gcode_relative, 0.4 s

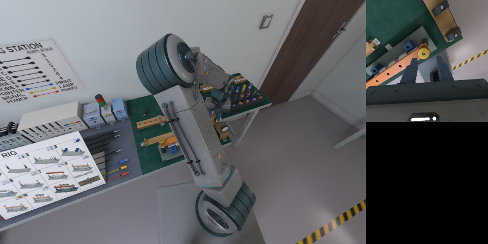R 455 -93 194, 0 0 -100, -28 -96 0, 36. Base. Head -9 52. Camera -1 139 773, 61 -9 -78, -15 -99 0

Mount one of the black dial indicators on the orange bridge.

G91 G1 X1.3 Y-12.1 Z-2.8 A0.0 B0.1 C42.7 S36.3
